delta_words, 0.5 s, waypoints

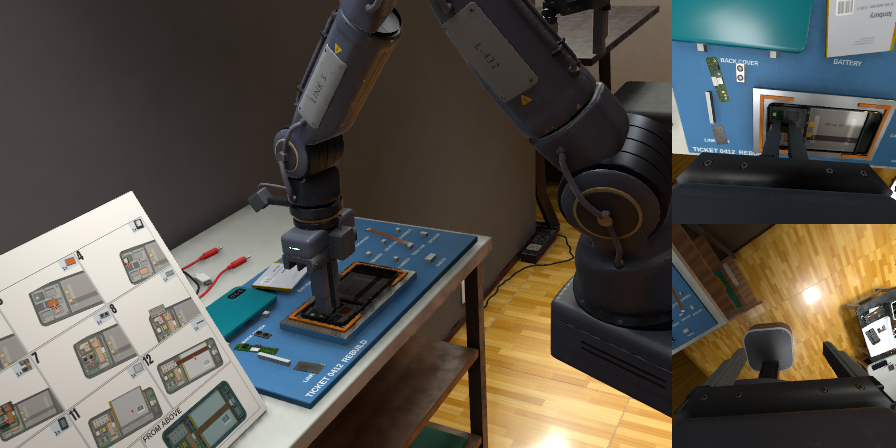R 375 292 1320, 0 100 0, 82 0 57, 110. L -64 515 943, 0 100 0, 53 0 85, 10. Base. Camera 557, -4 39 92, 99 10 0

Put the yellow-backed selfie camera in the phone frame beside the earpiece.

R right 0 tipaway 0 L up 4 tipaway 0 open 3
